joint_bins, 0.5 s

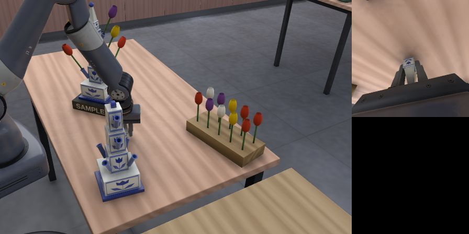R joints 19 45 107 33 26 -100, 446 -79 31, 17 19 -97, -77 63 -1, 28. Torso joints 527. Base. Camera -129 -887 759, 59 58 -56, 72 -70 3

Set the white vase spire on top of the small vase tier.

136 72 123 88 189 159 42 128 128 128 128
